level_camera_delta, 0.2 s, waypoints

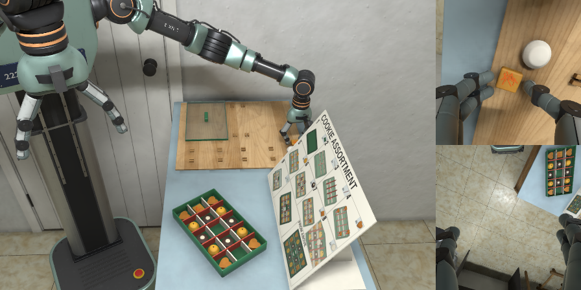R -228 362 475, 0 100 0, 87 0 50, 126, tips 0 -75 146, 12 74 147, -12 74 147. L 278 866 1105, -1 100 0, -96 -1 -27, 38, tips 0 28 146, 12 -27 147, -12 -27 147. Base. Camera 1741, 0 63 78, 100 0 0

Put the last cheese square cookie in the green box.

R500500500i500500500m500500500 L500500500500500500494t500496500i500505500m500505500 B500500500
